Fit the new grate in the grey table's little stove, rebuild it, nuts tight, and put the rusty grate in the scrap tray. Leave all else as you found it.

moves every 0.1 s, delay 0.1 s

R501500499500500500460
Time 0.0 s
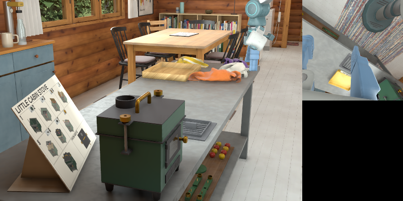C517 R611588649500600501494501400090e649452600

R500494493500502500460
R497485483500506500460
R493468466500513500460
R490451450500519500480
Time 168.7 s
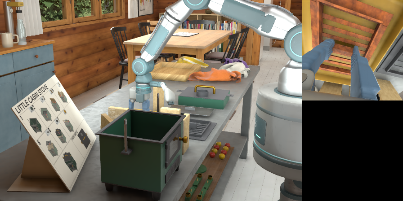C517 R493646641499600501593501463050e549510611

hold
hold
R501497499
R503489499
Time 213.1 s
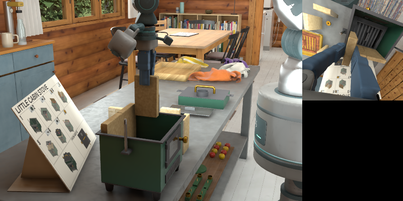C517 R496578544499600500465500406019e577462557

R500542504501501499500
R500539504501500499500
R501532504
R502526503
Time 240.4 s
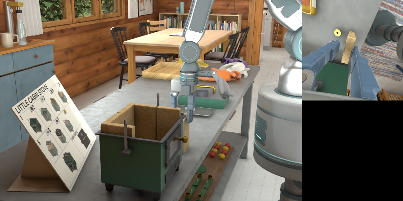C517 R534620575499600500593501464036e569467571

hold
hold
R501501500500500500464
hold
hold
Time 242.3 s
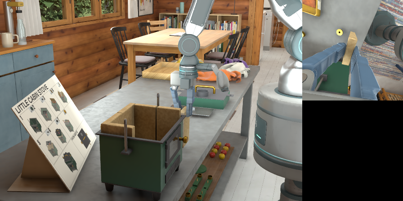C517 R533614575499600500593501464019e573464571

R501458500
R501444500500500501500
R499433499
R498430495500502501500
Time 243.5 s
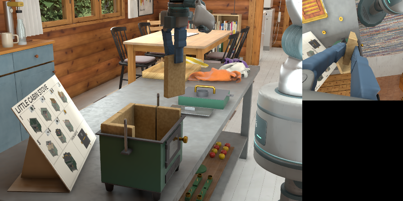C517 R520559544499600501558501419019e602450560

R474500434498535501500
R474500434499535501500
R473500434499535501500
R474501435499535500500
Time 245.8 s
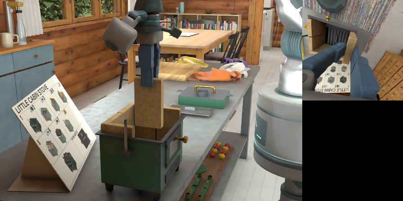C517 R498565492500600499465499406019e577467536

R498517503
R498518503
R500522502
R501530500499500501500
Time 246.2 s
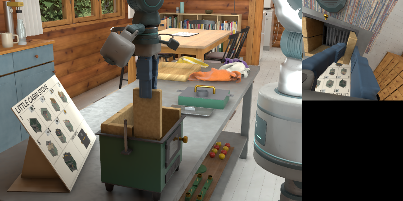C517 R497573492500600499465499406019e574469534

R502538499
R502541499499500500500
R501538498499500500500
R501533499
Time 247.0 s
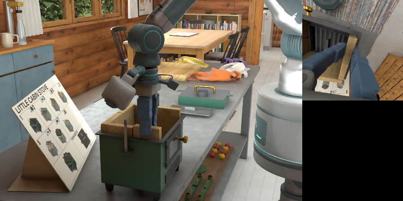C517 R497599491499600498465498406019e566479530

hold
hold
hold
R502502502500500500517
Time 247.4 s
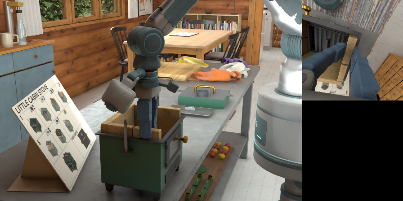C517 R497600491499600499465499406019e565480529

hold
hold
R501500501
R501495500
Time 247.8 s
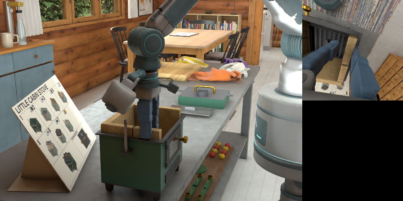C517 R497600491499600499465499406036e565480529

R500486498
R500471500500500500530
R502456507500498500500
R507452522500495500500
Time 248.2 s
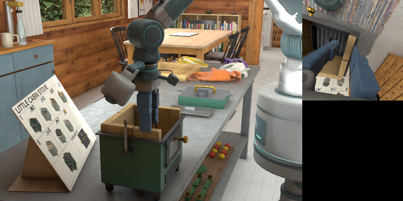C517 R497593491499600499465499406041e567478530

R513461540500491500500
R517477555500488500500
R519491563500486500500
R520499567500485499500
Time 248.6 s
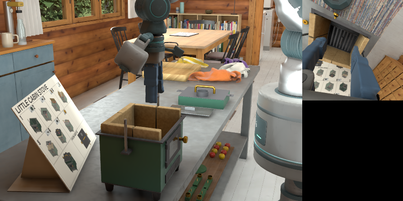C517 R502579507499600499478499402066e576466540

R520501568501485499500
R520501568501485500500
R521501567501485500500
R521501568501485500500
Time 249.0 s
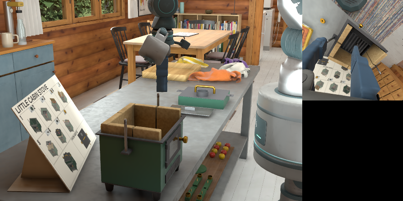C517 R510579534499600498500498400066e584458552

R520501568501485499500
R521501568502485499500
R520501567502485500500
R520501567501485500500
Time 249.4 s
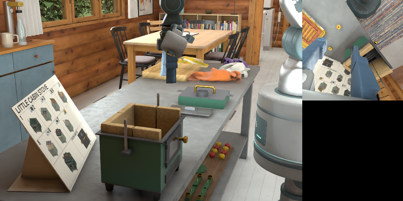C517 R518579561499600499521499402066e591454563

R520501567501485500500
R520501568501485500500
R520501567502485500500
R520502567502485499500
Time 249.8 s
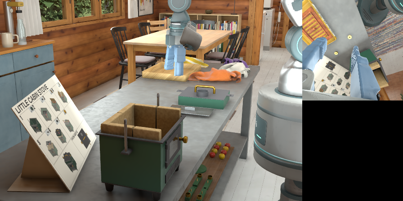C517 R526578588499600499541499409066e596452572

R520502567502485499500
R520501568502485500500
R520501567502485500500
R520502567502485500500
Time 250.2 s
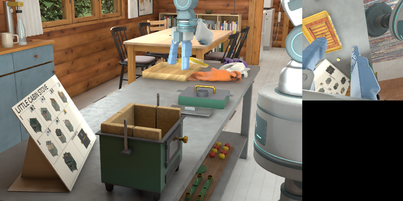C517 R534578614499600499560500420066e599452581

R519505567502485499500
R520515567502485499500
R520531567501485499500
R520548567501485500500
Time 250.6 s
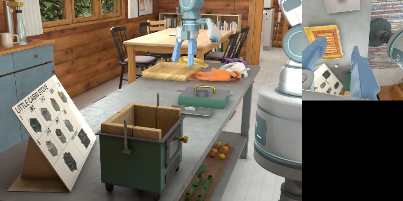C517 R542582641499600500575500434066e598455593

R519561568502485500500
R520568567502485500500
R520571566502485500500
R519571561502487500500
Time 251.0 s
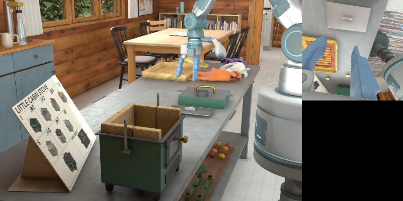C517 R550606668500600499588500452066e591468616

R516571551502489500500
R511563535502492500500
R506550518
R502533506
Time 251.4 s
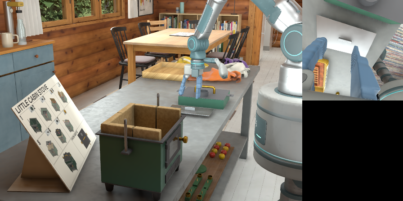C517 R556632686500600499594500465066e587490637

R501520501502500500500
R500510500
hold
hold
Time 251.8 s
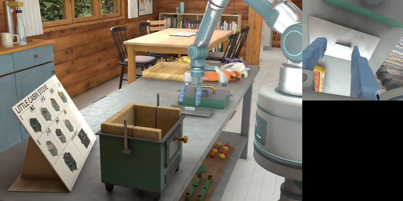C517 R556639687500600501594500465066e585497641

R501501499
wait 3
R501500498
R501500497
hold
hold
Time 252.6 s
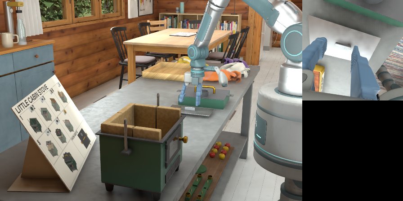C517 R556639687500600501594500465066e585497641

hold
R500505498
R500510497
R500513497
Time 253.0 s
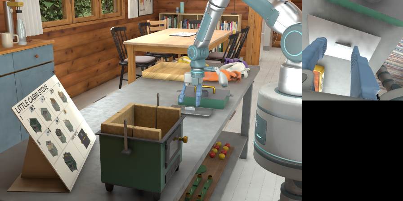C517 R556640687500600501594500465066e585497641

R500513498
R499511500
R497509500
R498505501
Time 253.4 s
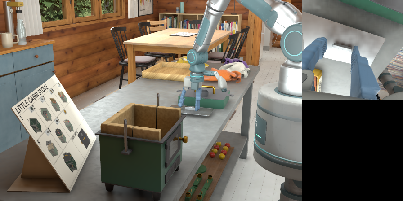C517 R556645686500600501594500465066e584501642

R499502500
hold
R501501499500500501460
R501501499500500501460
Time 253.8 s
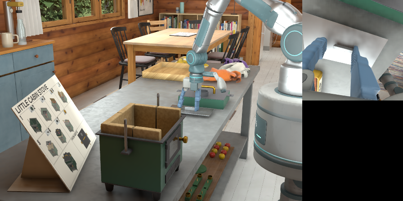C517 R555646687500600501594500465066e583502643

R501501499500500500460
R501501499501499500460
R501500499501499500490
R501494499500500500490
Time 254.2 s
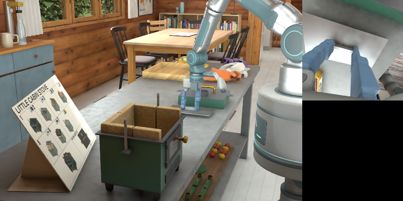C517 R555646687500600501594501465049e583502643

R501487499500500500490
R500481500
R500481499
R500486499
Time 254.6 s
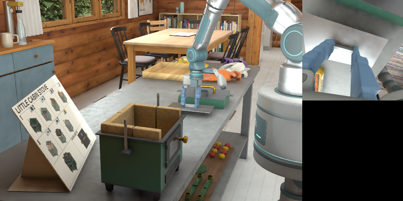C517 R555641687500600501594500465049e584499641

hold
hold
hold
R501498499
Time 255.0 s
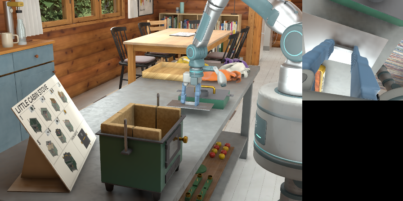C517 R555639686500600501594500465049e584497640

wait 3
R497489490501503501500
R492477479501506501500
R485457461500510501500
R480442447499513501500
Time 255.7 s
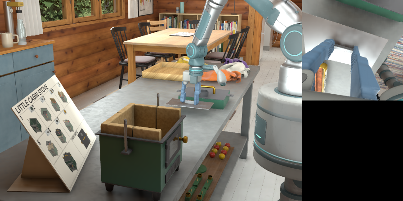C517 R553635683500600502592501461049e584492637

R476432438500515501500
R475430435500516500500
R475430434499517500500
R475430434498517501500
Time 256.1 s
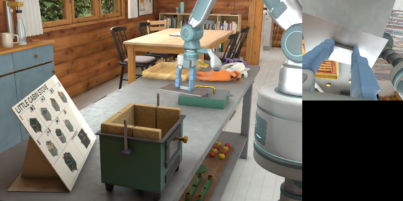C517 R544611660500600503582502443049e585472616

R475431434498517501500
R475436435499517501500
R475451435499517501500
R475468434499517501500
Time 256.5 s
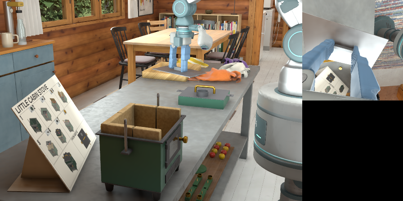C517 R533584634500600502566502425049e593457593

R475484434499517501500
R474493434499517501500
R474498434499516501500
R474499434499516501500
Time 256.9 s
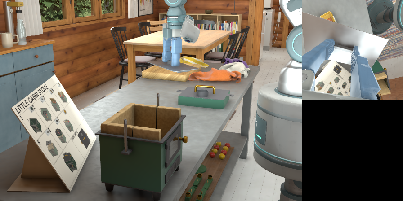C517 R523575608499600502546502411049e594454580

R475499434499517501500
R475499435499517501500
R474499435500517501500
R474499435500517501500
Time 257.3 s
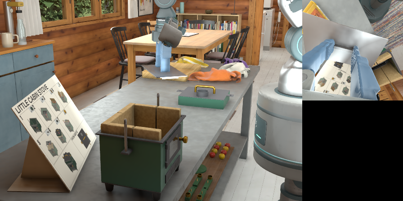C517 R512575582499600501523501403049e589455571

R474499434499517501500
R474499434499516501500
R474500435499516501500
R474499435499517500500
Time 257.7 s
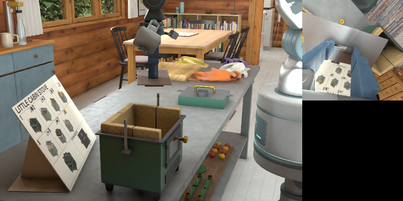C517 R501575556499600501499501400049e581459562

R474499435499517501500
R474500437500516501500
R478508445500514501500
R483517457499511501500
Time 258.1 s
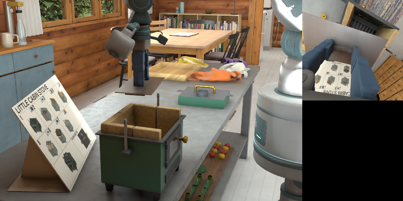C517 R490575530499600501475501403049e573466551

R490526475499507501500
R496528490
R499521499
R501511501
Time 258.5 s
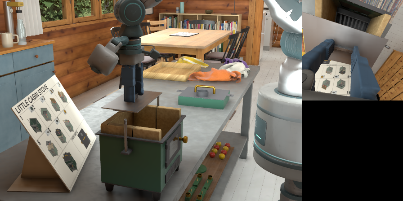C517 R485584518498600500465500406049e565473544

R501503501
hold
hold
hold
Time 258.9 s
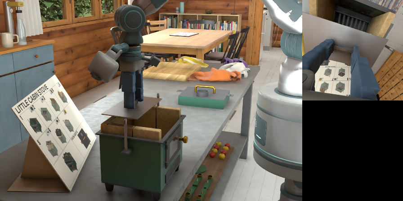C517 R485588518498600500465499406049e564474543

R501499501501500499500
hold
R501505501
R501511502
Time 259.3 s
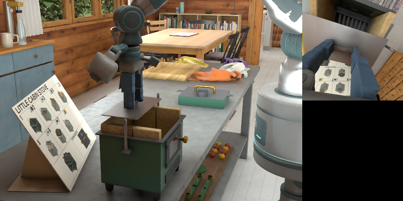C517 R485588518499600501465500406049e564475543

R501513502501501499500
R501510502
R501506501
R502504501
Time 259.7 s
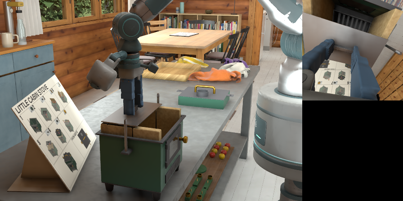C517 R485593518500600501464501407049e561477543

hold
hold
hold
R501501501500500500516
hold
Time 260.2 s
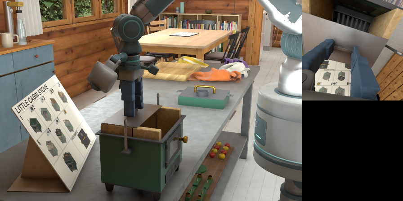C517 R485594518500600501464501407049e561478543

hold
hold
R501499501
R501491500
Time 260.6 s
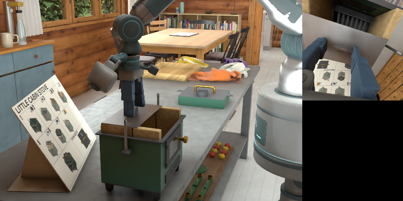C517 R485594518500600501464501407066e561478542

R501480499500500500464
R504468507
R509463520
R516471540
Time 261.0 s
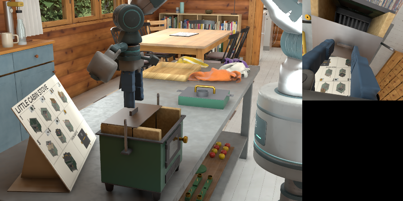C517 R485585519500600501464501407036e564475543

R523485555500500500500
R526497564
R527500566
R528501567
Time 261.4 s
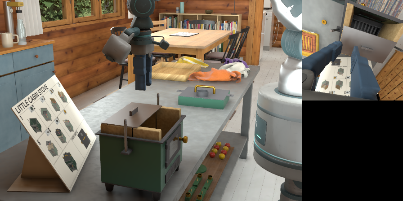C517 R494579541499600500464500407030e573465554

R528500567
R527501567
R527501567
R527501567
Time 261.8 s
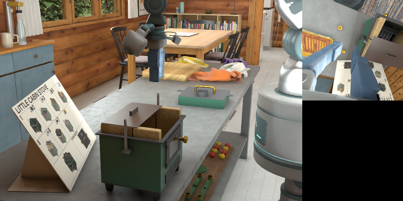C517 R505579567499600500464500407030e581459565

R528501567
R528501567
R527501566
R527501566
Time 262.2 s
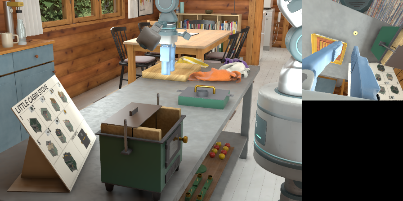C517 R516579594499600500464500407030e588456575

R527501566
R527501567
R526501567
R526501566
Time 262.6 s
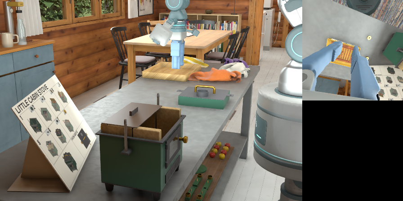C517 R527579621499600500464500407030e593455585

R527501566
R527501566
R527501566
R526500567501499500500
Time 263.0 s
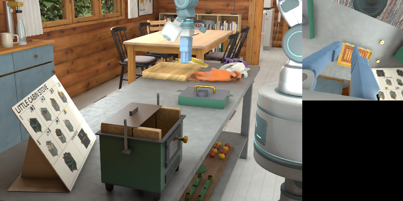C517 R538579647499600500464500407030e595457596

R526501567
R526501567
R527501566
R527501566
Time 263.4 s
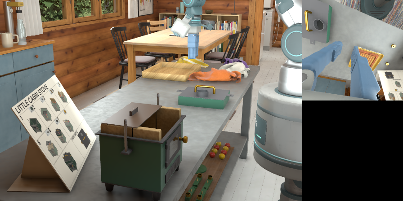C517 R549579674499600500465500406030e597462609

R527503567
R527514567
R527528567
R527547567
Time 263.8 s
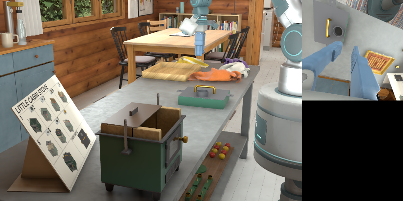C517 R560582701500600500465500406030e600470624

R526561565
R523571557
R519570546
R512559528
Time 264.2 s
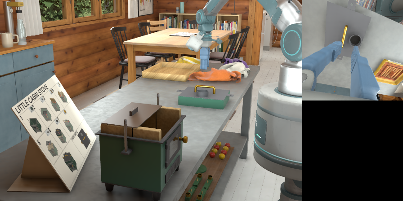C517 R570606725500600499465499406030e600492645

R506545512
R501527503
R500515500
R500506500
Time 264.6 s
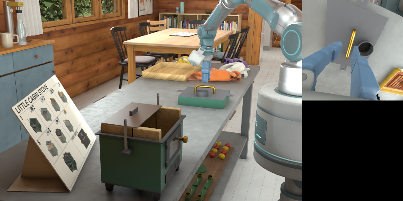C517 R573622731500600500465500406030e600507654

hold
hold
hold
R501511498
R501521498
